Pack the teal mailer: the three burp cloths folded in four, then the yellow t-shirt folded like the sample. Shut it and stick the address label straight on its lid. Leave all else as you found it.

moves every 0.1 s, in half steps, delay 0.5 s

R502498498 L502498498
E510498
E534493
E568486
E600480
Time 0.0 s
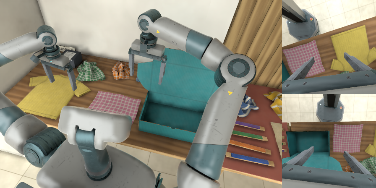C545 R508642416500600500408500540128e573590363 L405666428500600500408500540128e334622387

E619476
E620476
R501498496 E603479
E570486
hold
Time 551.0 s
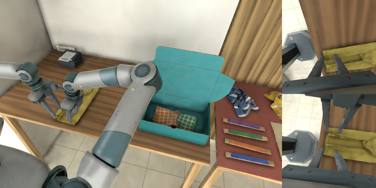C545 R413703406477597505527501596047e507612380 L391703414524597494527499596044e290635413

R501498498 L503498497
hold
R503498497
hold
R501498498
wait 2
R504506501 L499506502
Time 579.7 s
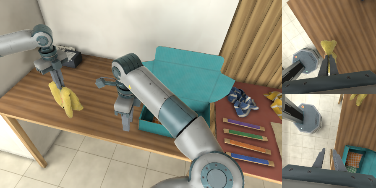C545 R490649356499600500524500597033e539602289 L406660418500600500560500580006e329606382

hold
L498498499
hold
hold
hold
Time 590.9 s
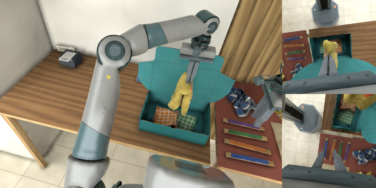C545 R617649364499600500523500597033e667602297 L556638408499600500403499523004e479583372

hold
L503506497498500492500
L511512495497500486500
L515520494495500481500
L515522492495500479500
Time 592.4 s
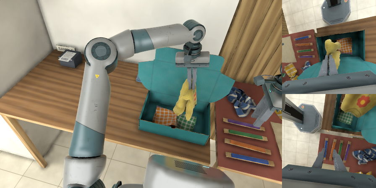C545 R617649364499600500523500597033e667602297 L561647406523597494406524523004e466590380

L503542497495500479500
L501540498495500481500
L501528498496500484500
hold
hold
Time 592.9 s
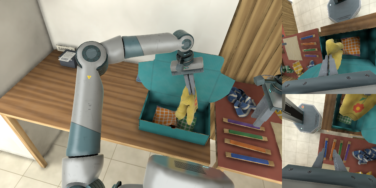C545 R617649364499600500523500597033e667602297 L563655406537592491410538522004e458596384

L497498497
hold
hold
hold
hold
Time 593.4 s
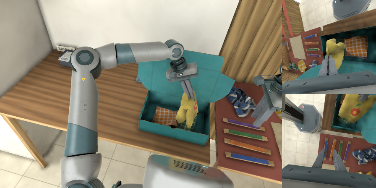C545 R617649364499600500523500597033e667602297 L564660406546588488414547521004e452603387

hold
hold
hold
hold
hold
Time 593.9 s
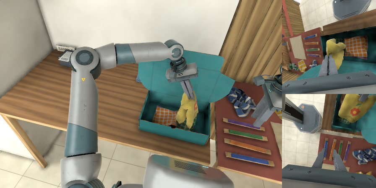C545 R617649364499600500523500597033e667602297 L564660405546588488414547521004e452603387

hold
hold
hold
L509506496500500498500
L519514493499500496500
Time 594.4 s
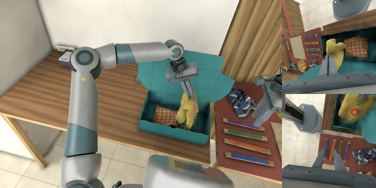C545 R617649364499600500523500597033e667602297 L564660405546588488414547521004e452603387

L525522492e516510506
L521524493501500494500
L511528495
L505532495
L500536498
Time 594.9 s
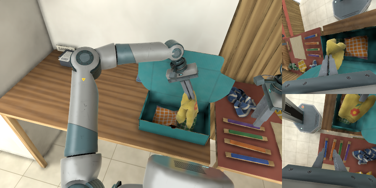C545 R617649364499600500523500597033e667602297 L565661405546588488415548521004e453603387

L498534499
L490528500
L482520502
L470516505
L463512507
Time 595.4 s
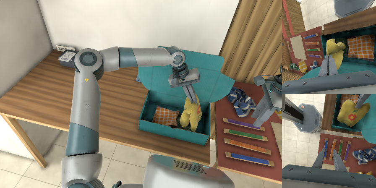C545 R617649364499600500523500597033e667602297 L568669404548587488416550521004e454606389

L457510508e467510500
L455508509
L453506509
L451508510
L449510510
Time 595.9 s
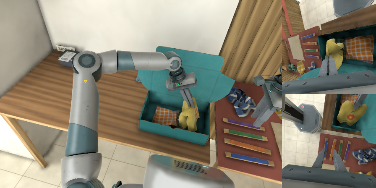C545 R617649364499600500523500597033e667602297 L565673405548587488416550521004e450609390

L449514510
L451516510
L455518509e467514498
L468512506
L482506502
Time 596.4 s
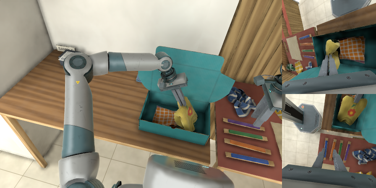C545 R617649364499600500523500597033e667602297 L555675408549587488416550521004e441611389

hold
hold
hold
hold
L484508502
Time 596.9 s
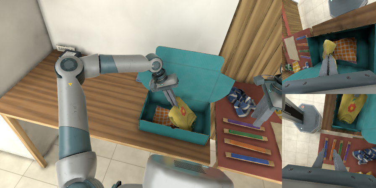C545 R617649364499600500523500597033e667602297 L547679409549587488416550521004e435613388

L470520505500500498500
L459530508497498497500
L457534508
L457536508497500497500
L458538506499500496500
L460540506
L464540505e470526497
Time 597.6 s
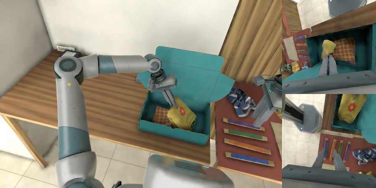C545 R617649364499600500523500597033e667602297 L545681410549587488416550521004e431615388

L468536506500500498500e479520497
L474534504e481522498
L476532504e485522499
L480530503
L484526502
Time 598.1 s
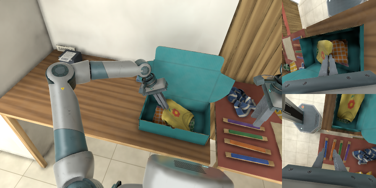C545 R617649364499600500524500597033e667602297 L536689412551585487417552520004e423622387

L488524501
L492516500
hold
hold
hold
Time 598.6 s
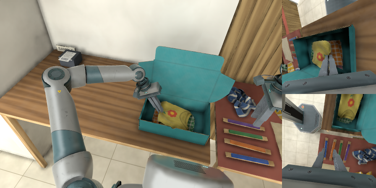C545 R617649364499600500524500597033e667602297 L531696413551585487418553520004e419626387

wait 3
L498496500502500500510
L498496500502500501520
L496494501
L492494502501500504500
L486490503502500508500
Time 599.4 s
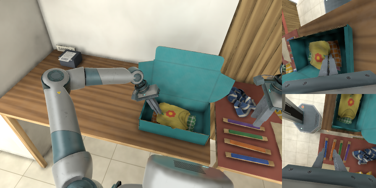C545 R617649364499600500523500597033e667602297 L530699413551585487418553520004e419627387

L480486503503500512504
L476480504504500516500
L474474504504500517500
L478464503505500519500
L482454502505502521500
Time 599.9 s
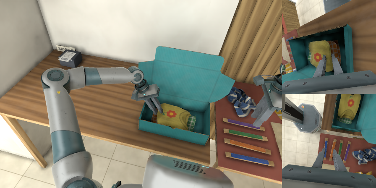C545 R617649364499600500523500597033e667602297 L529698414550586488417552520024e419626387

L484440502506500523500e537438493
L486432501508500523503e541432490
L486424501508500523500
L486422501506500523500
L484416504505500521500
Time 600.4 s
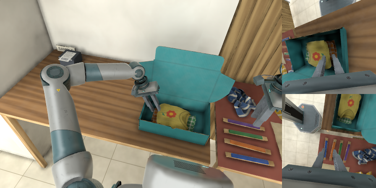C545 R617649364499600500523500597033e667602297 L524694415540591490411541522028e422619386

L484412504505500521500
L484406504505500521500e543440481
L484408504505500521500e545442481
L488434503e536458485
L494464501502500508500e521480495
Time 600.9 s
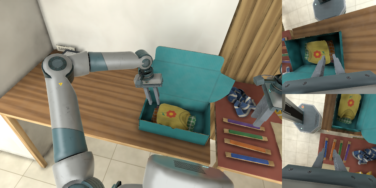C545 R617649364499600500523500597033e667602297 L521679416524597494406525523031e429605383

hold
hold
hold
hold
R497494497 L497494497
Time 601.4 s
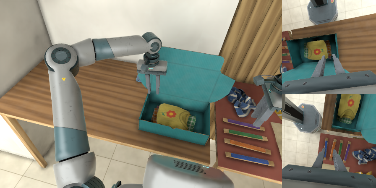C545 R617649364499600500523500597033e667602297 L519662417511599498404511524031e436595379

R498484499e499488504 L497484497e502490501
R498468499e499472504 L498470499e503474503
R498450499e499454504 L500452498e505456503
R497436497e497444505 L500438498e505446503
R499432496e497440505 L500432498e504444501
R498432499e497442505 L498432499e504444501
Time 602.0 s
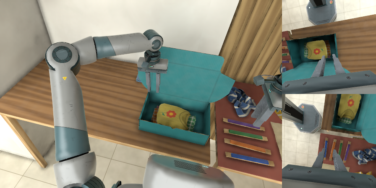C545 R617649364499600500524500597033e667601297 L519661417510599498403510524031e436594379

R498440499e497444505 L498440499e505448503
R498442499e497446505 L498442499e505448503
R498446499e499448504 L498446499e505450503
R498446499e499448504 L498448499e503450503
R498446499e499448504 L498446499e503450503
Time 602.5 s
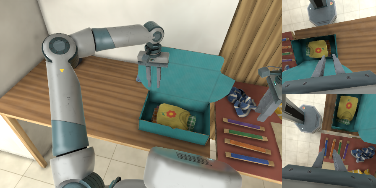C545 R617638364499600500524500597033e666590297 L519650417510599498403511524031e436583379

R498446499e499448504 L498446499e503450503
R500454498e501452504 L498454499e503452505
R499468496e503464503 L499468496e503464505
hold
L500496498
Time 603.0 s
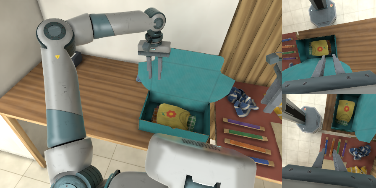C545 R617625364499600500524500597033e666579297 L519638417510599498403511524031e436572379

hold
R498498500 L498498499
hold
hold
B499500500
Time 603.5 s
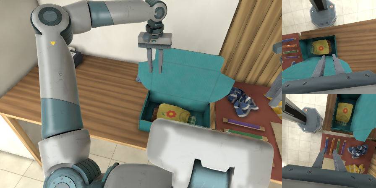C545 R617619363499600500523500597033e667572297 L519632417510599498403511524031e436565379

B491501500
B479501500
R496494491 B470501500
B472501500
hold
